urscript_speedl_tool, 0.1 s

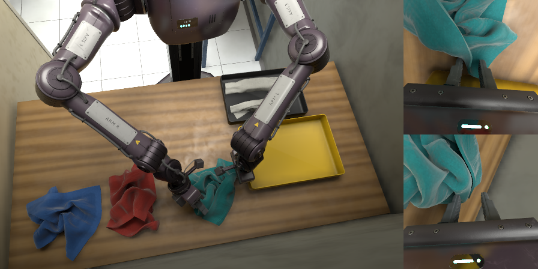R 27 946 72, 48 75 -45, 55 -66 -51, 36. L 165 986 203, 0 100 0, -25 0 97, 27. Base. Camera 1012, 3 94 33, 100 -3 0

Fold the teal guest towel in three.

speedl(in_tool([0.000, 0.000, 0.000, 0.00, 0.00, 0.00]), a=5) # right
rq_move(171) # right
speedl(in_tool([0.000, 0.000, 0.000, 0.00, 0.00, 0.00]), a=5) # left
rq_move(254) # left
set_base([0.000, 0.000, 0.00])
